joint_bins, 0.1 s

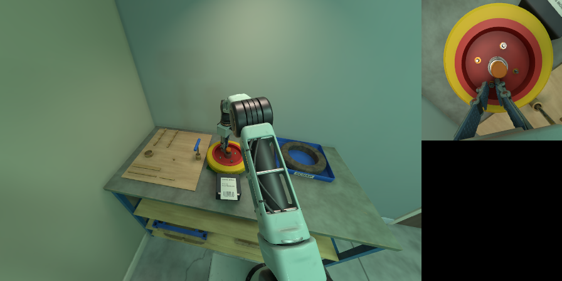R joints -22 54 -10 65 9 61 129, 638 188 989, 1 0 -100, -90 44 -1, 19. Torso joints 449. Base. Camera 3 151 1593, 74 14 -65, 19 -98 0

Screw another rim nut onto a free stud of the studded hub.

132 128 136 128 120 127 89 35 128 128 128 128
